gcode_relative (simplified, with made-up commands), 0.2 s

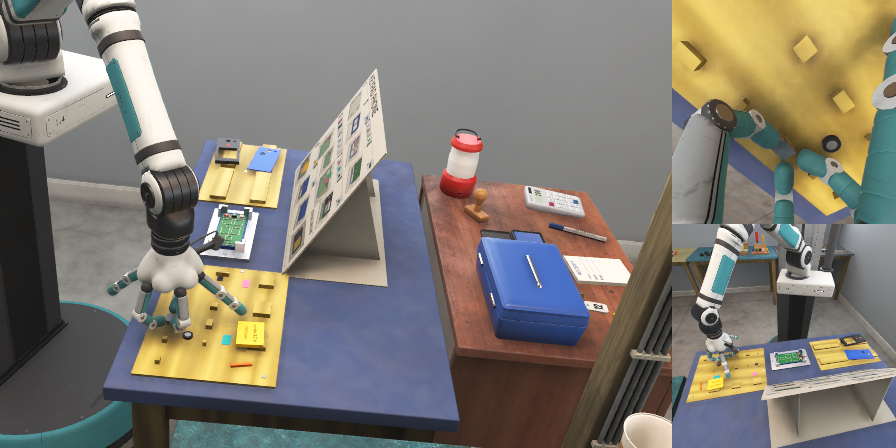R 551 -300 9, 0 0 -100, 22 -98 0, 25, tips 0 -21 133, 113 -36 129, 12 16 132, -12 16 132, -112 -37 129. Base. Camera 1024 -1135 786, -21 84 -51, 94 31 12

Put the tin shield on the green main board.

G91 G1 X0.0 Y0.0 Z0.0 A0.0 B0.0 C0.0 S15.3
M100 (thumb) 0.0 4.3 0.0
M100 (middle) -3.1 -4.1 0.0
M100 (ring) 3.1 -4.1 0.0
